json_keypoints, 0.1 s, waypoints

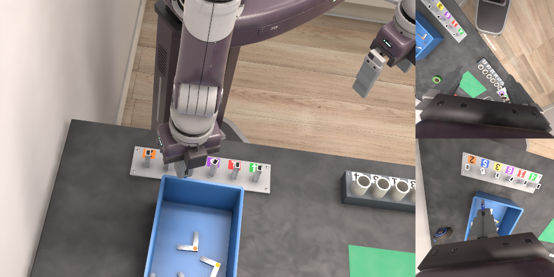R 254 -361 167, -1 0 -100, 29 96 0, 5. L 349 -27 317, 0 0 -100, 0 100 0, 94. Camera 625 -706 1050, -38 40 -84, 58 80 12
{"right": {"points": [254.5, -360.6, 286.7, 250.0, -372.9, 166.7, 257.2, -349.0, 166.6]}, "left": {"points": [349.2, -27.2, 437.0, 349.2, 30.0, 317.2, 349.1, -84.0, 316.9]}}

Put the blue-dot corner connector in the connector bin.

{"right": {"points": [276.9, -372.6, 279.3, 274.3, -381.8, 159.3, 280.2, -362.3, 159.4]}, "left": {"points": [349.9, -27.6, 436.8, 349.9, 29.6, 316.9, 349.9, -84.4, 316.8]}}
